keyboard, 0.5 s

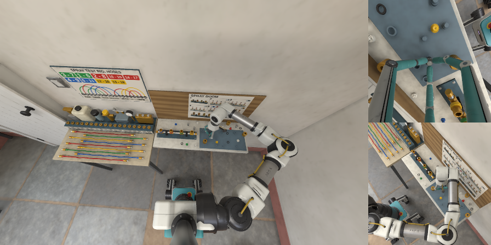R 202 943 398, 0 100 0, -90 0 -44, 13, tips 0 -13 200, 12 7 199, -11 7 199. Base. Camera 979, 0 88 47, 100 0 0

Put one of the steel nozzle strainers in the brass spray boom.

> r1 x13 thumb 0 5 -1 index -5 -3 -1 middle 5 -4 -1
